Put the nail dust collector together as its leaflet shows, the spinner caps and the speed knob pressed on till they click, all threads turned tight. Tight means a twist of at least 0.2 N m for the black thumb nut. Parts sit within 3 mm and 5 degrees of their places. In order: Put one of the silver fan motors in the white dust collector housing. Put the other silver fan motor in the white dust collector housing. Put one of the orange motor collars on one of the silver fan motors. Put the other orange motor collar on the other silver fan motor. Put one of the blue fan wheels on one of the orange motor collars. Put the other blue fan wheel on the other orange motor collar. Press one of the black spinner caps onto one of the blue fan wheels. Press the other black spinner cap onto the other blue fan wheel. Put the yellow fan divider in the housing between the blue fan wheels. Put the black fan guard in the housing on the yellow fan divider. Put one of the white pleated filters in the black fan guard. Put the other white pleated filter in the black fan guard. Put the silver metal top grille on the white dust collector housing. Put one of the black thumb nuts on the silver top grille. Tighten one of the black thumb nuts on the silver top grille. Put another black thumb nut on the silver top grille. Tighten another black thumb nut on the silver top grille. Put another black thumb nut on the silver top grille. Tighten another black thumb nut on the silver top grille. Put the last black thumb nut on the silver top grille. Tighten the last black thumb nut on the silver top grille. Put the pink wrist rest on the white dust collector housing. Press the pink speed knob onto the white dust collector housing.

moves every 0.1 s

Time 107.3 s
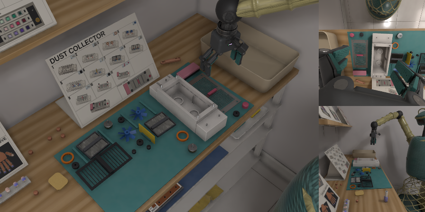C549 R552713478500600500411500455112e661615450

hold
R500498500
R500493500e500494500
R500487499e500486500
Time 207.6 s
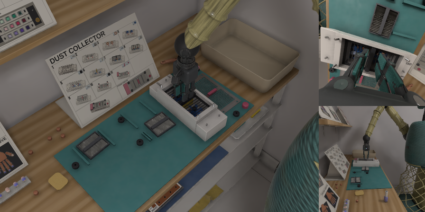C549 R521751482501600500434501575030e582591465

R464505473e473508485
R462510471e469512484
R465514473500501500500
R471516478
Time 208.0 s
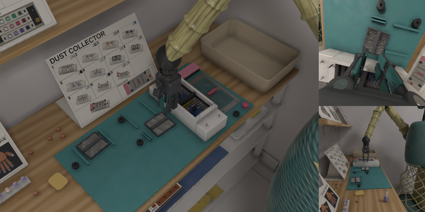C549 R505755470501600500435501576030e569596458

R481520485
R490523492
R496523498
R499520499
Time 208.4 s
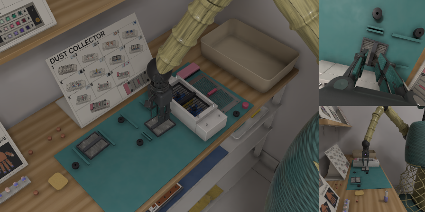C549 R500765466501600500436501577030e559603455

R500512499
Re501503505
hold
hold
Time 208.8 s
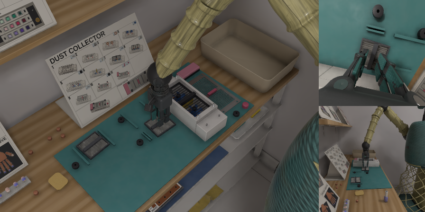C549 R500768465501600500436501577030e558605457

R500507501
R500513501
R500513501
R500509501
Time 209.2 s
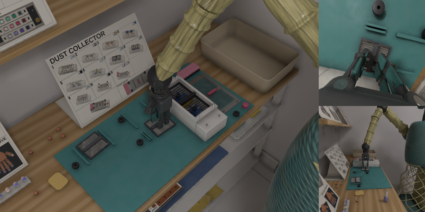C549 R500772466501600500436501576030e556608457

hold
R500501499
hold
R500500500
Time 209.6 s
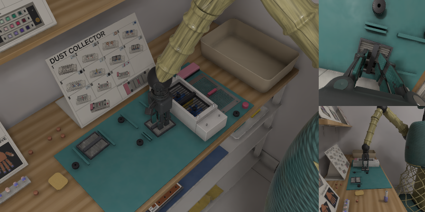C549 R500773466501600500436501577030e555609457

R500500500500500500471
hold
hold
hold
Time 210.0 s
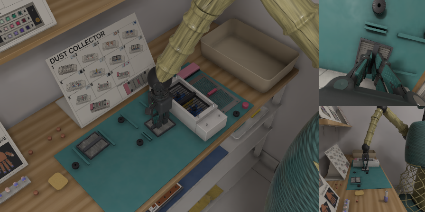C549 R500773466501600500436501576012e555609457

hold
hold
R500489500
R500477500
R501466500
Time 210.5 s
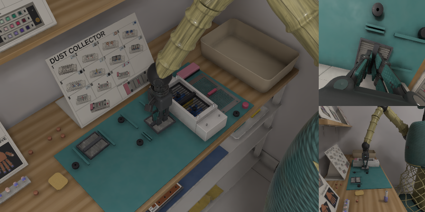C549 R500767466501600500436501577012e558605456

R501461500
R502463502e523477501
R505469507
R512475519500499498500
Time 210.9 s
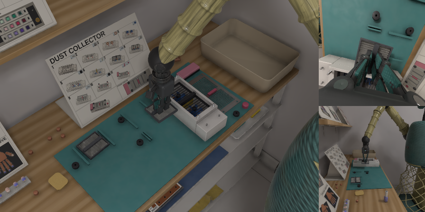C549 R502752468501600500435501576012e567595456

R518478530501499497500
R523481538501500497500e526492516
R525485542501500497500e526494519
R525490541501499497500e521497517
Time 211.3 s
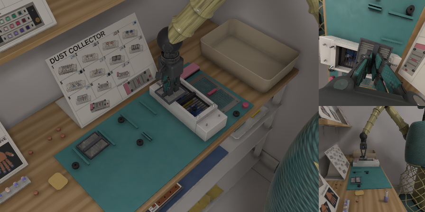C549 R512744485505600501435502576012e578591462

R522495536502499497500e515499514
R516504526
R510512516
R505519508
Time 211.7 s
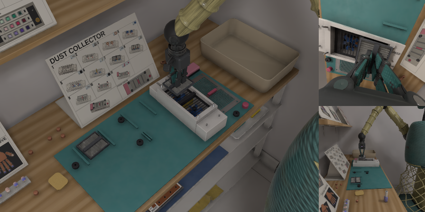C549 R518747495507600502434503575012e582593468

R501520502500500499500
R499513499
R500505499
R500500500
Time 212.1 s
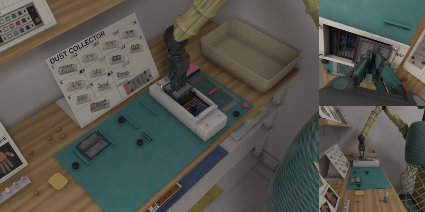C549 R518752495508600502434503575012e579596469

hold
hold
hold
hold
hold
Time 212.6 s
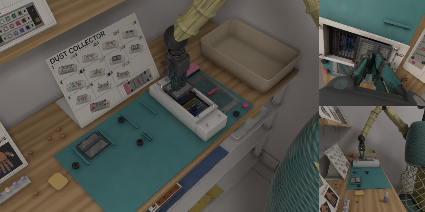C549 R518752495508600502434503575012e579596469

R500500499
hold
R500499499
hold
hold
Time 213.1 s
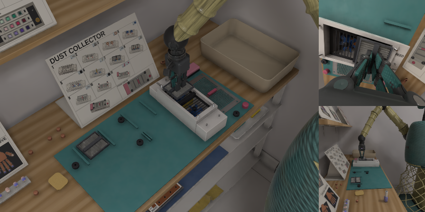C549 R518752495508600502434503575012e579596469

R499503500
R499506500
R499506500
R498505500
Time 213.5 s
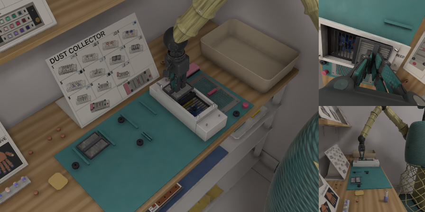C549 R517754495508600502434503575012e577597470

R499504500500500502500
R500505500499500504500
R501506501498500504500
R502507501498500504500
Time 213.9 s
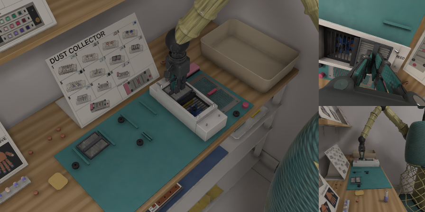C549 R517756495504600501434502575012e579598472

R501507500499500503500e507504510
R501505499499500502500
R501504499
R500504500
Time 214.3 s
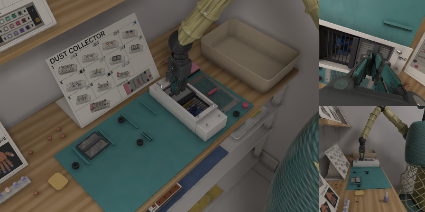C549 R518759495500600499434501575012e581600476

hold
hold
hold
hold
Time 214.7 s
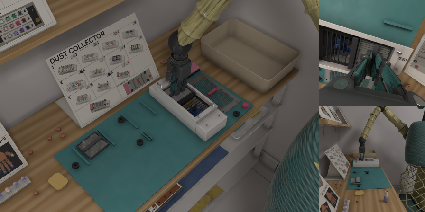C549 R518759495501600499434501575012e580600476

R501501500500500500518
R501500500
R501499500
R500496499
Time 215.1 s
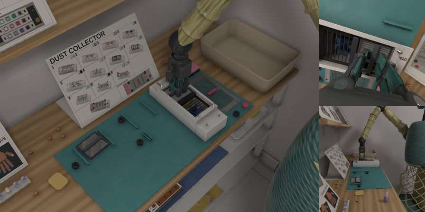C549 R518759496501600499434501575030e581600476

R499487499
R497478498
R491478493
R483485487500499500500
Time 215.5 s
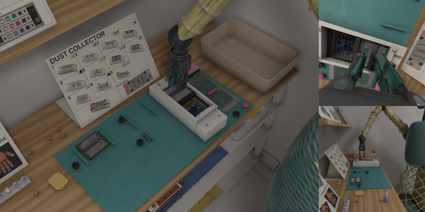C549 R516752494500600499434501575030e583596473

R471493481e486501489
R462500476500499500500e477507488
R458505472500499500500e470511485
R456507470500498500500e468513483
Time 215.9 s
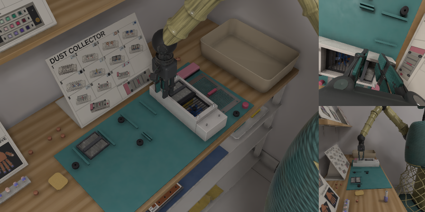C549 R501751484501600500433501574030e574598467

R456508469e468515483
R455507470500498501500e469515482
R456507471500498501500e470516482
R456507470500498501500e470518482
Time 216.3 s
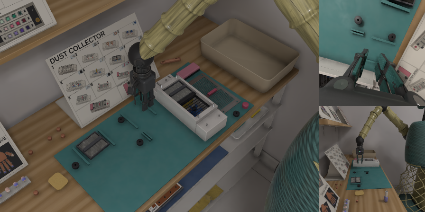C549 R482754472501600500431501572030e560605459

R456508469500498500500e471519482
R455508470e471521482
R456508470500498501500
R456508470500498501500
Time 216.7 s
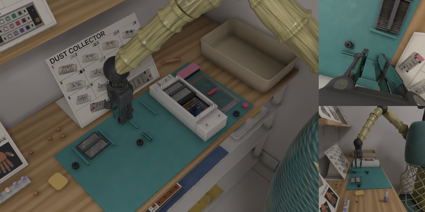C549 R463758458501600500429501570030e547614451

R456507470500498501500
R456508471e476527484
R459510473500499501500e480532496
R465514477500499501500e482532498
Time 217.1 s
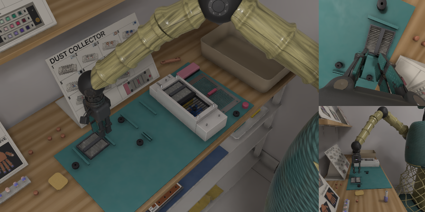C549 R444761445501600500428501569030e536626444

R476516484500499501500e486528501
R486516490e492523506
R494511496e497514507
R499504500
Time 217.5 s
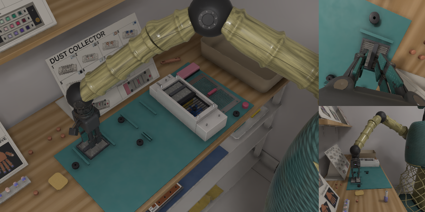C549 R437768440501600499427501568030e532636445

hold
hold
R500507500
R500513500
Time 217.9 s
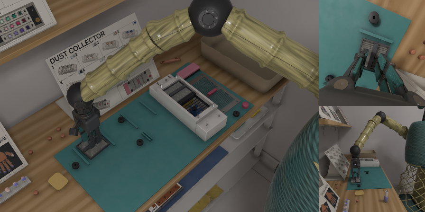C549 R437769441500600500427500568030e532637446

R500514500
R500509500
R501504500
hold
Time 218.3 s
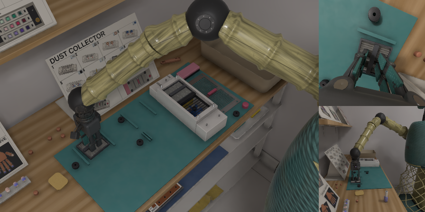C549 R437773440500600499427501568030e531640445

R500500500
hold
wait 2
R500499500500500500471
hold
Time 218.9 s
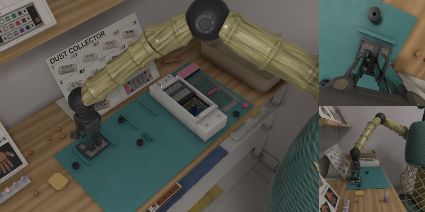C549 R437773441500600499427501568018e531640445

R500500500
hold
hold
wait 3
R501489500
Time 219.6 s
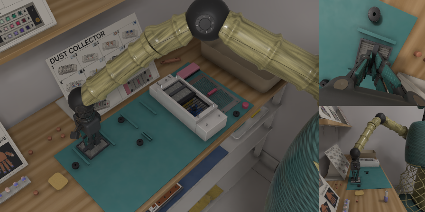C549 R437773441501600499427501568012e531640445

R502478500
R509472503e511477504
R519475506e516473508
R532478512500501499500e521467510
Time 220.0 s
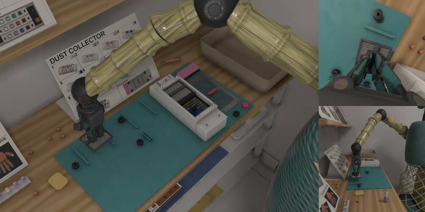C549 R443762443500600500427500568012e535630447

R544482516501502499500e526464512
R550485517501502499500e529464513
R553487518e529466512
R553488519501501498500e529468511
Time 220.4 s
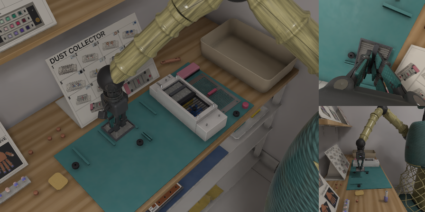C549 R464756450500600501429499570012e547614451

R553489519501502498500e529470510
R553489519501502498500e529472508
R552488519501502499500e531473508
R553489519501502499500e531474507
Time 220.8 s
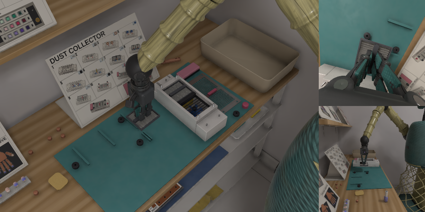C549 R487751459501600503431499572012e561601455

R553489518501502498500e531475506
R552488519e532476505
R552488519501501498500e533478505
R553489519502502498500e533479505
